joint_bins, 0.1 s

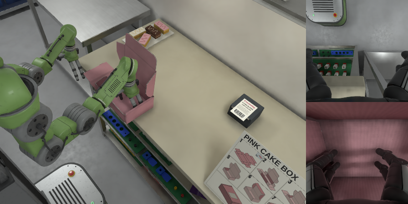R joints -16 -1 63 37 43 -123 -31, 532 -62 897, 1 0 -100, 1 100 0, 90, tips 18 -53 146, 18 53 147, -18 54 147, -18 -53 147. L joints 24 5 29 67 52 -144 -60, 441 382 840, -17 0 -98, 2 100 0, 126, tips 19 101 127, 18 -101 129, -18 -102 128, -18 103 128. Torso joints 761. Base. Camera 64 -734 1958, 41 45 -79, 75 -66 2

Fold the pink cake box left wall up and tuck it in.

128 128 128 128 128 128 128 186 128 128 128 128 128 128 128 128 128 128 128 128 124 121 140 127 137 117 140 255 128 128 128 128 128 128 128 128 128 128 128 128 128 128 128 128
